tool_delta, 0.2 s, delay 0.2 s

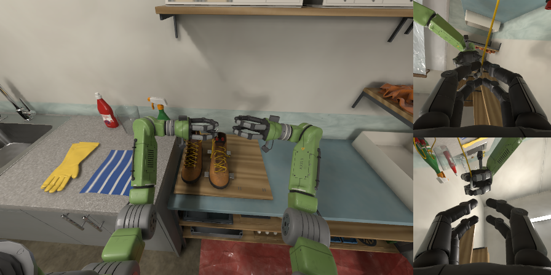R 115 344 450, -99 -10 11, -8 -28 -96, 14, tips 18 -15 146, 18 15 147, -18 15 147, -18 -15 146. L 31 378 471, 99 7 8, -10 21 97, 0, tips 19 7 147, 18 -9 147, -18 -5 147, -18 6 147. Base. Camera 723, 0 67 74, 100 -1 0

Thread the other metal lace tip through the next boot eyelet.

R520484466505521473501t500500500i500501501m500500500r500500500 L533530497488527521499t500490495i500516493m500514493r500486494 B500500500
